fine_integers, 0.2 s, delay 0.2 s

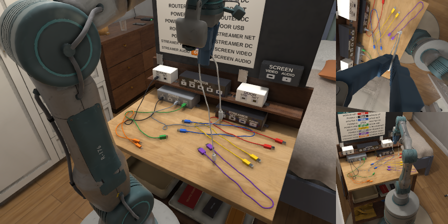R 369 -101 412, 13 7 -99, -99 8 -13, 0. Base. Camera -217 -268 645, 74 37 -56, 42 -91 -5
36887,-10147,41199,-20307,22005,-604,0,0,0,0

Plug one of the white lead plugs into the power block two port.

36900,-10182,41201,-20309,22005,-604,26,0,-1,-1
